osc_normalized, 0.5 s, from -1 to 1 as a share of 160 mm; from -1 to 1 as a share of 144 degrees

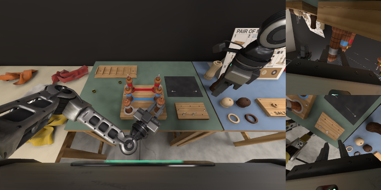R 341 -290 196, 0 0 -100, 77 -64 0, 30. L 327 -75 102, 78 -62 0, 62 78 0, 27. Base. Head 0 55. Camera 112 0 490, 57 0 -82, 0 -100 0

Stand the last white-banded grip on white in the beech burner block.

[0.000, 0.000, 0.000, 0.000, 0.000, 0.000, 0.45, 0.001, 0.002, -0.058, 0.000, 0.000, 0.000, 0.10, 0.000, 0.000, 0.000, 0.000, 0.000]
